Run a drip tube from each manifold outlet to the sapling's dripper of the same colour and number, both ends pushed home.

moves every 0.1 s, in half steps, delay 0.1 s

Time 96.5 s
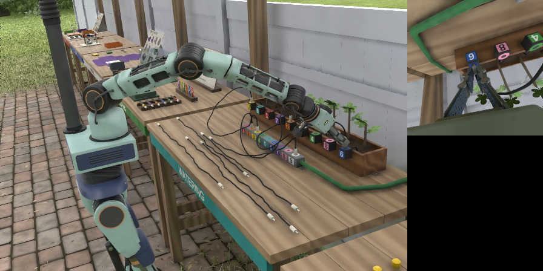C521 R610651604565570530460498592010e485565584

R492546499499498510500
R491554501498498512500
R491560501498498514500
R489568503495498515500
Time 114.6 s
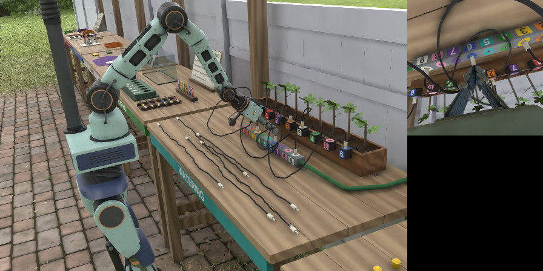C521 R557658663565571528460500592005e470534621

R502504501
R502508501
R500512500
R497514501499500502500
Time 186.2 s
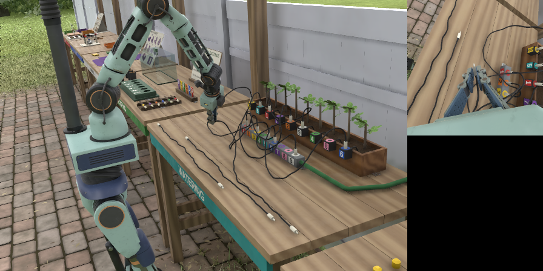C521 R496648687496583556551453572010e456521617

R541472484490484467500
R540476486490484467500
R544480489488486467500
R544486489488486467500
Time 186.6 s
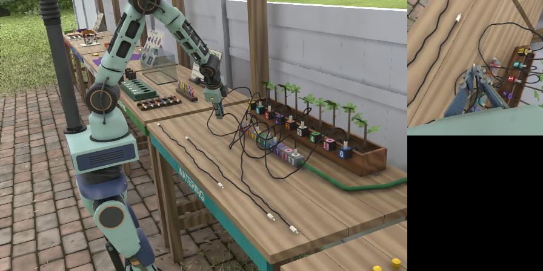C521 R503643684508585551532449580010e449517617

R543488491487486469500
R542494493485486468500
R544498495483486467500
R543502497485486468500
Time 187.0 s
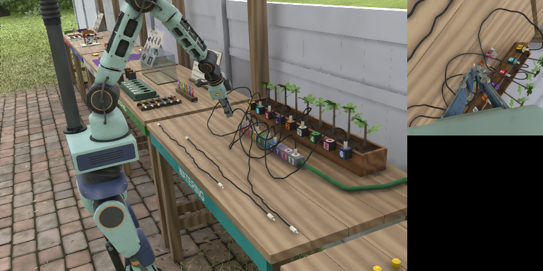C521 R513640681524586544510452587010e446515618

R543504497484486470500
R545510498483486469500
R542514501482484471500
R541518505482484471500
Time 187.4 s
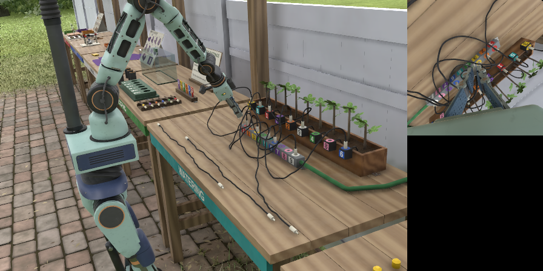C521 R524642681541583536488465593010e448516621

R541520505482486471500
R538524506480486470500
R537530508480484470500
R539534510481484473500
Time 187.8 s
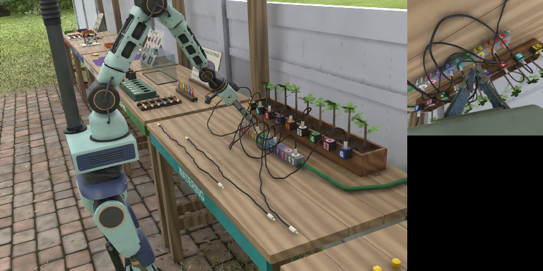C521 R532647682555578531471483594010e452520628

R543542512483486476500
R544546512487488481500
R540544513493494489500
R530536510
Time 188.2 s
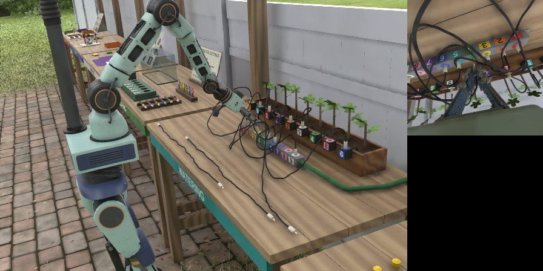C521 R541656685564572528461499592010e461529635

R515520507
hold
hold
hold
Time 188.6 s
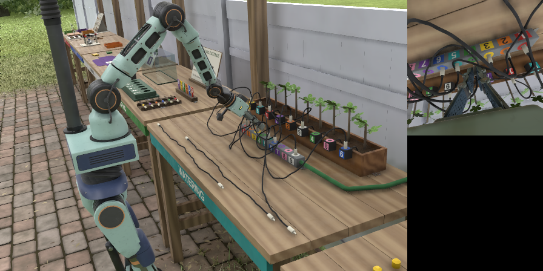C521 R544659686564571528461500592010e465534637

hold
hold
hold
hold
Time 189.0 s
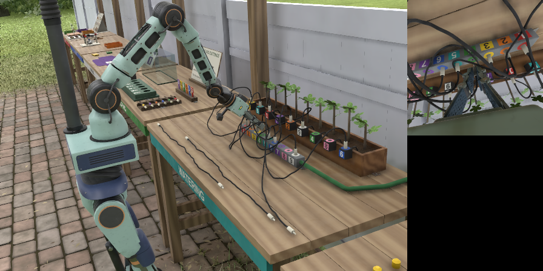C521 R544659686564571528461500592010e465534637

hold
hold
hold
hold
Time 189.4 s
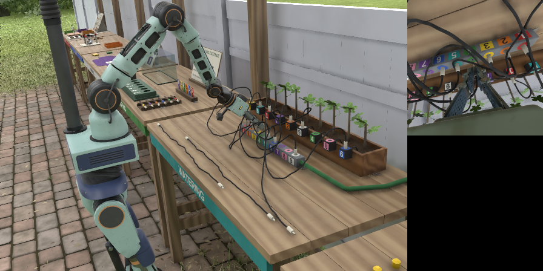C521 R544659686564571528461500592010e465534637

hold
hold
hold
hold
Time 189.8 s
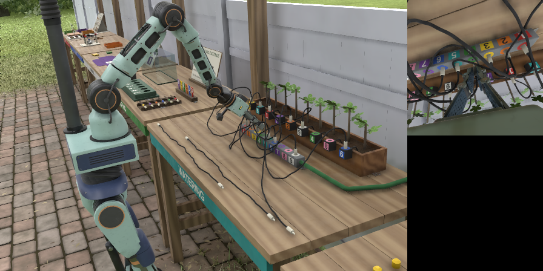C521 R544659686564571528461500592010e465534637

hold
hold
hold
hold
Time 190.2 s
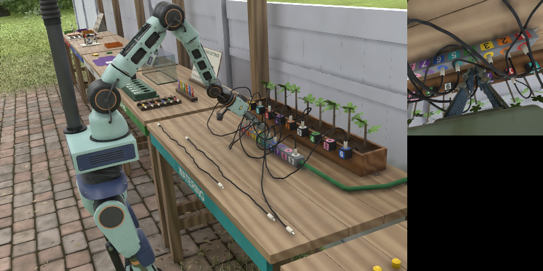C521 R544659686564571528461500592010e465534637

hold
hold
hold
hold
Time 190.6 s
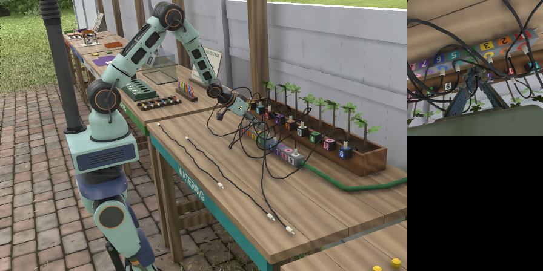C521 R544659686564571528461500592010e465534637

R501510498
R501520496
R501522498
R500516500
R498516499
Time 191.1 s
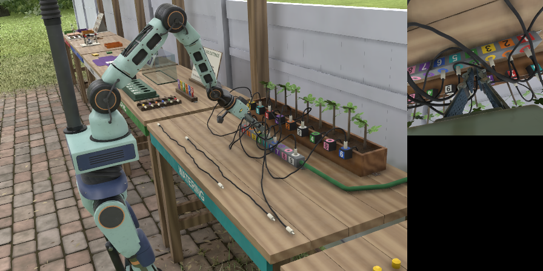C521 R545663686564571528461500592010e467536637

R498516499499500502500
R496522499498500506500
R492526498
R490528497498500508500
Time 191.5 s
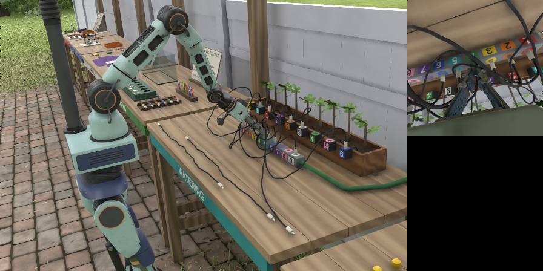C521 R545665686564571528461500592010e469538637

R490536497497498510500
R489540496496498513500
R489546496494500513500
R487550496493500515500
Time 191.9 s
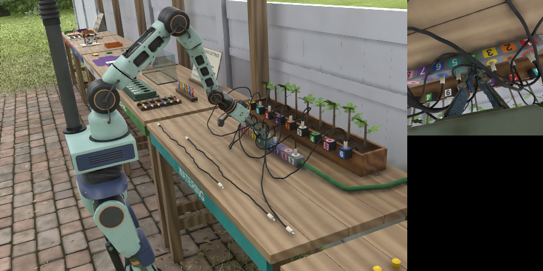C521 R545666686564571528460499592010e470539637

R485554495
R485556495495500515500
R487552496494500513500
R492528498496500505500
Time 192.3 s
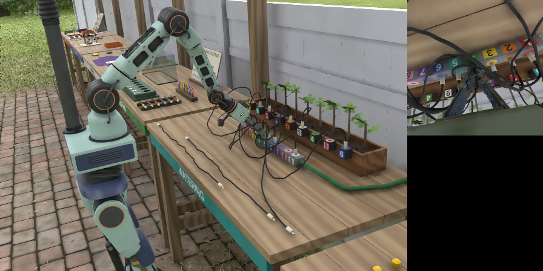C521 R545666686564572528460499592010e470539638

R498506499498500499500
R500502500498500499500
R500500500
hold
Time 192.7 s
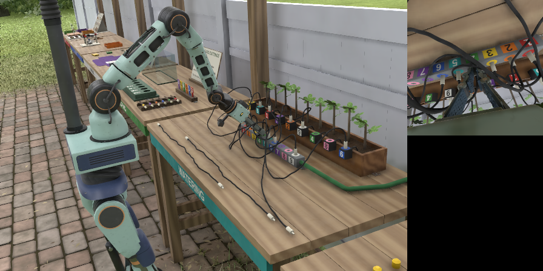C521 R545666686564572528461499592010e469539638

hold
R500498500
R500496500
hold
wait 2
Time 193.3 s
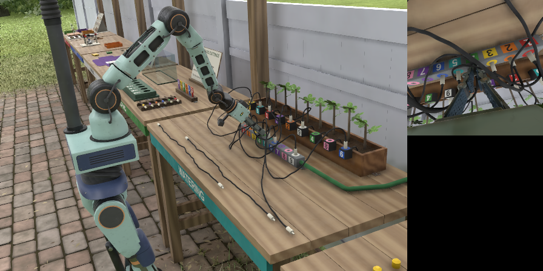C521 R545666686563572527461500592010e469539638

R498496499501500496514
hold
hold
R500502500
hold
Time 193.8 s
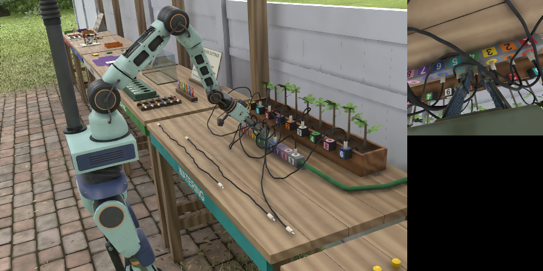C521 R545665686565571528461500592024e469538637

hold
R492494498
R480480491
R466460483497498501500
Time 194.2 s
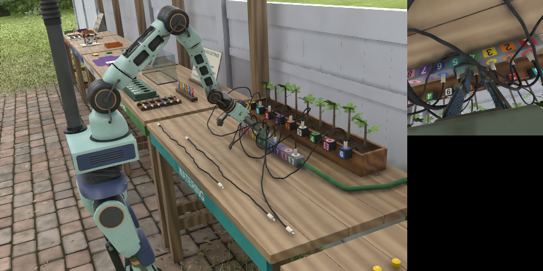C521 R544665685565571528461500592024e469538637

R455448471495496503500
R455448463488492505500
R461454458480486508500
R467460452474480510500
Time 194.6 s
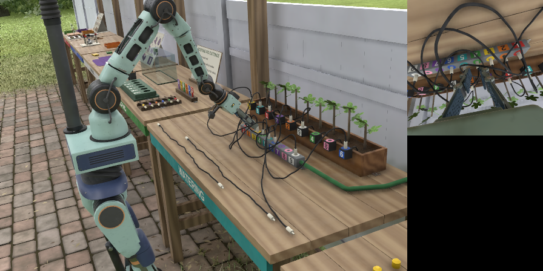C521 R536655680563573527458503591024e459527634

R473466445471478512500
R478470438471478512500
R482472431471480512500
R485476424471480512500
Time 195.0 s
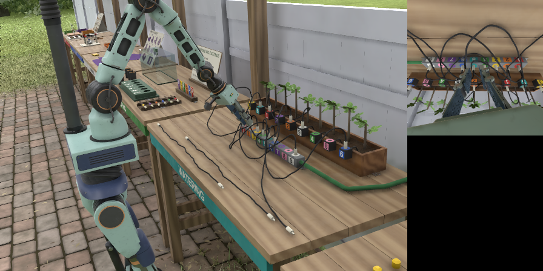C521 R529646666551584519441518579024e446518633

R486480418471478512500
R491484411471478512500
R495486406471480512500
R500490403471480512500
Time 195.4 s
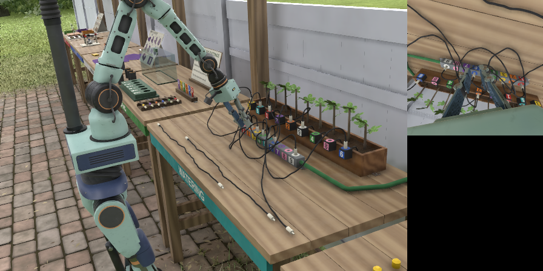C521 R526642648542591508428528563024e439514631

R501492398471480512500
R503496392471480512500
R505500392474480510500
R507504393474480510500
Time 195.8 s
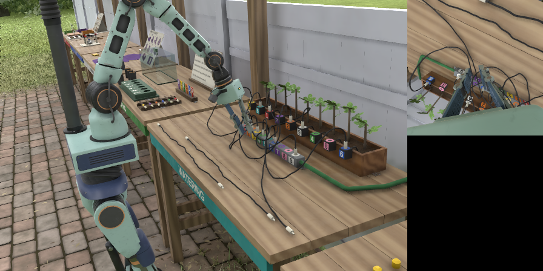C521 R526640625534594495417532545024e439513627

R509506394474480510500e524510497
R511508392474480510500
R510510396474482510500
R515512394474482509500
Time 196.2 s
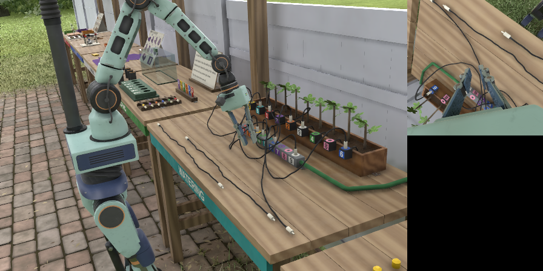C521 R528642602528594481409532525024e445515625

R515516395474482509500
R516518398474480509500
R516520398474480509500
R518524397472482510500
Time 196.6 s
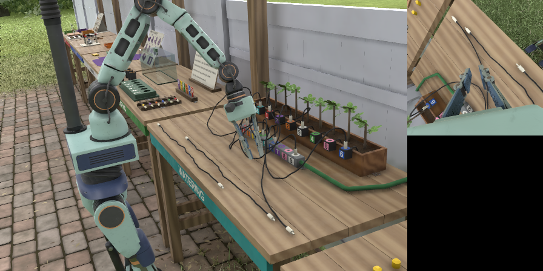C521 R532645579525591467404528505024e453520623

R520528399472480510500
R519532401472478510500
R518534405472480510500
R520538412472480510500
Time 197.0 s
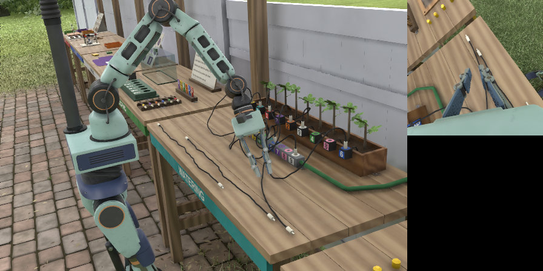C521 R535652557523585453403519485024e464528621

R519542420472478510500
R518544430472478510500
R517548440472478510500
R515546454477482507500
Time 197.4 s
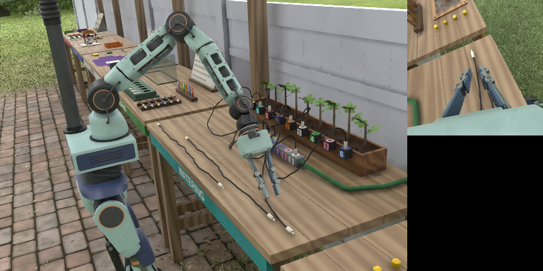C521 R539661540525576440406505467024e477543625

R512538470487490502500
R507526483494496500500
R504514493
hold
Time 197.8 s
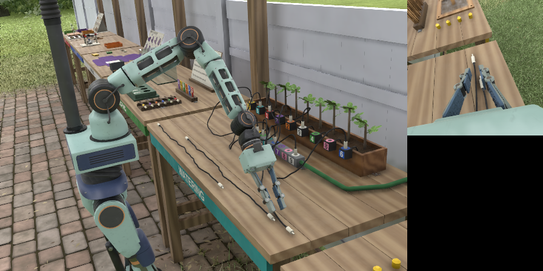C521 R541668534527571435408500461024e484558630

hold
hold
R499500502
hold
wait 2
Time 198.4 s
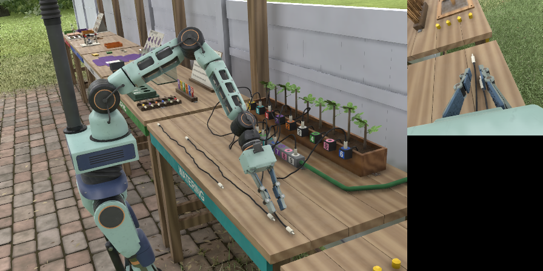C521 R541669534528571435408500461024e484559631

R509504486500502500497
R516508469
R521516454500504500500
R524522451500506500500
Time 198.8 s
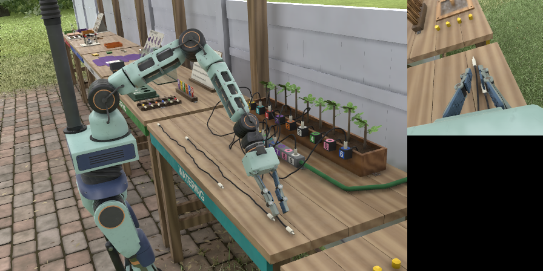C521 R544670529527571435408500462021e485560627

R520526456500506500500
R514526469
R507524483
R504520495
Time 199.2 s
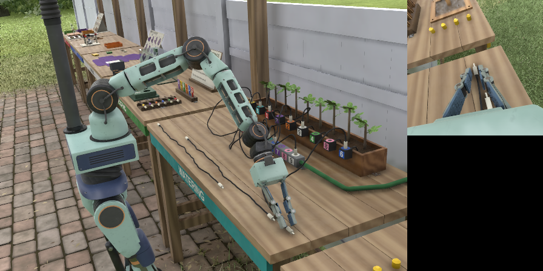C521 R548675521524571434406500465021e489565617

R500512500
hold
hold
R500504500500500500479
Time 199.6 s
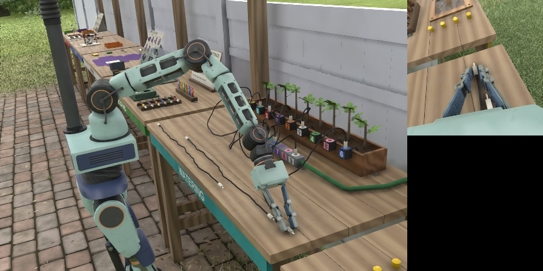C521 R548677521525571434406500465021e489568617

hold
hold
hold
hold
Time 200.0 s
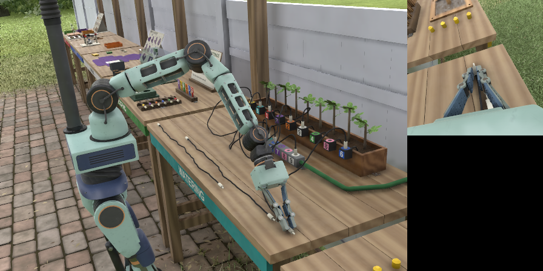C521 R548677521525571434406500465011e490568617

hold
hold
hold
R500490506505504497500
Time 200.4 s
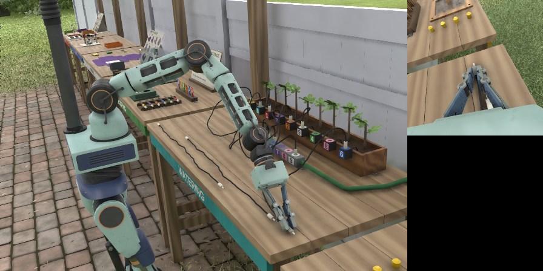C521 R548677521525571434406500465010e490568617

R500476513512508495500
R502460520519514493500e477432455
R500454525526518490500e466420443
R502450532529520488500
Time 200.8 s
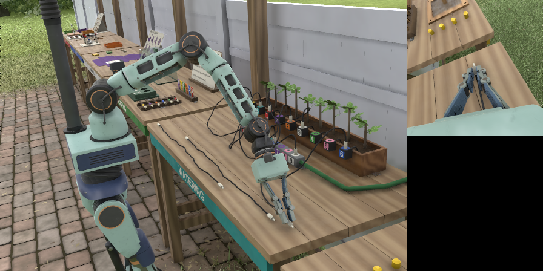C521 R548671524523576439404507472010e487560613

R499446537529522488500
R498444546529522488500
R497446554531520489500
R498446558531520489500
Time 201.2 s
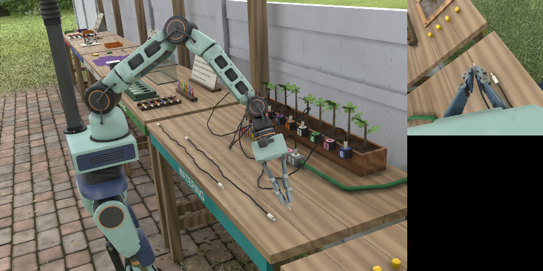C521 R548660533522585453403520491010e478544603

R501448561529520488500
R503450568529520488500
R503450575529520488500
R506450580529522488500
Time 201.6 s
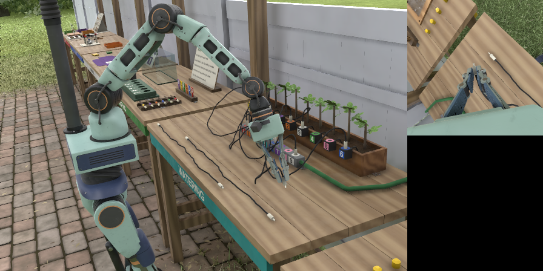C521 R548648547525592469405529511010e468533598

R509454583528522490500
R514458588529520488500
R517462590529520488500
R520464595529520488500
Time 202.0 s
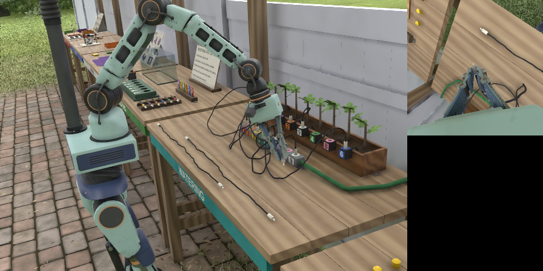C521 R550639563528594482410533529010e460525599

R526468596529520488500
R529472600529520488500
R531476598529520488500
R536482596529520488500
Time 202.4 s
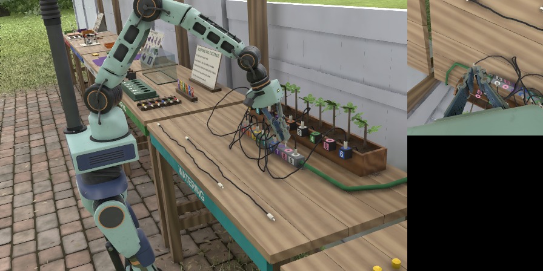C521 R556631586536593499421531552010e456522601

R540486599529520488500
R542492599529520488500
R545498596528520486500
R548504593528520486500
